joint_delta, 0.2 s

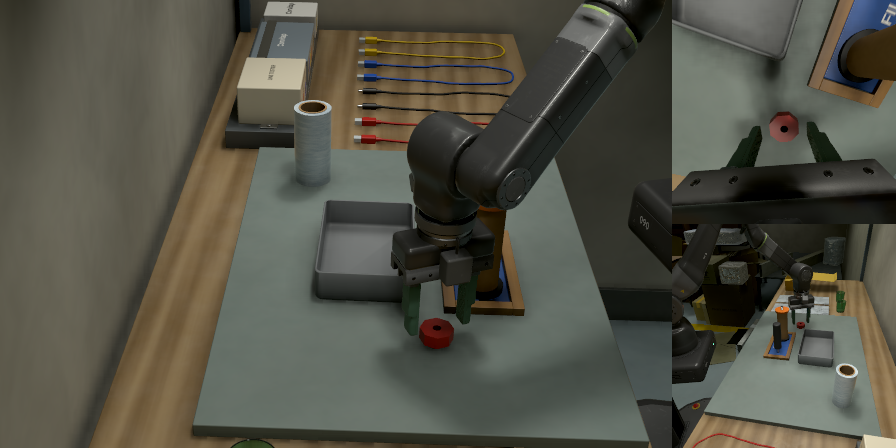R joints -23 49 82 0 49 -74, 576 147 58, 0 0 -100, -99 -11 0, 58. Torso joints 457. Camera 914 1024 755, -20 -83 -52, -97 23 1

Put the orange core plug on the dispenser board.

R502451496500554498513
